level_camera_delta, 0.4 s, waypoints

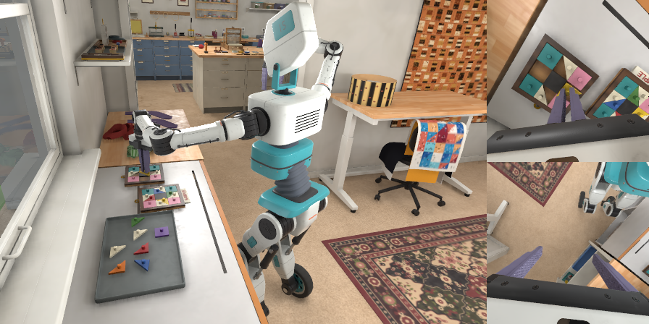R 181 405 1807, 0 100 0, -70 0 -72, 128. L -425 727 1362, 0 100 0, 88 0 -48, 11. Base. Camera 786, 2 44 90, 100 -5 0

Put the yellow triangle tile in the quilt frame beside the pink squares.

R500500500 L500518498500500500489 B500500500
